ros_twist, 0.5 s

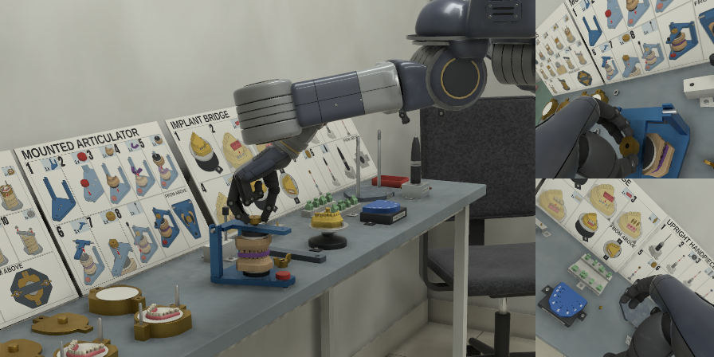R 386 -437 237, 0 0 -100, 100 9 0, 68, tips 15 5 124, 23 88 125, 6 88 125, -10 41 66, -21 40 59. L 460 197 127, 1 0 -100, -82 -57 -1, 19, tips 14 -30 124, 23 -65 125, 5 -64 124, -10 -42 56, -22 -42 50. Base. Camera -435 1567 521, 52 -83 -19, -85 -53 -2

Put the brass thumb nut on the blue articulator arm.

right_twist: {linear: {x: 0.000, y: 0.001, z: 0.001}, angular: {x: 0.00, y: 0.00, z: 0.00}}
right_gripper: {position: 0.069}
right_thumb: {thumb_x: 0.000, thumb_y: 0.000, thumb_z: 0.000}
right_index: {index_x: 0.000, index_y: 0.000, index_z: 0.000}
right_middle: {middle_x: 0.000, middle_y: 0.000, middle_z: 0.000}
right_ring: {ring_x: 0.000, ring_y: 0.000, ring_z: 0.000}
right_little: {little_x: 0.000, little_y: 0.000, little_z: 0.000}
left_twist: {linear: {x: -0.001, y: 0.003, z: -0.001}, angular: {x: -0.01, y: 0.00, z: -1.74}}
left_gripper: {position: 0.004}
left_thumb: {thumb_x: 0.000, thumb_y: 0.000, thumb_z: 0.000}
left_index: {index_x: 0.000, index_y: 0.000, index_z: 0.000}
left_middle: {middle_x: 0.000, middle_y: 0.000, middle_z: 0.000}
left_ring: {ring_x: 0.000, ring_y: 0.000, ring_z: 0.000}
left_little: {little_x: 0.000, little_y: 0.000, little_z: 0.000}
cmd_vel: {linear: {x: 0.000, y: 0.000}, angular: {z: 0.000}}
